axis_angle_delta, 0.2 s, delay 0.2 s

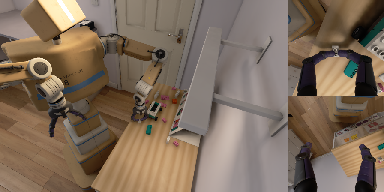R 283 -122 1043, 0 0 -100, 0 100 0, 126, tips 0 -74 146, 0 74 147. L 316 274 794, 0 0 -100, 49 87 0, 6, tips 0 12 130, 0 -10 130. Base. Camera 811 -146 1660, -53 48 -70, 63 77 5

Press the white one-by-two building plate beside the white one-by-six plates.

right position: 0.0 0.0 0.0; rotation: 0.66 -0.75 -0.06 0.1
left position: 0.0 0.0 0.2; rotation: 0.30 0.92 0.25 0.1; gripper: 0.0; thumb: 0.0 -0.4 -0.2; index: 0.0 0.4 -0.2
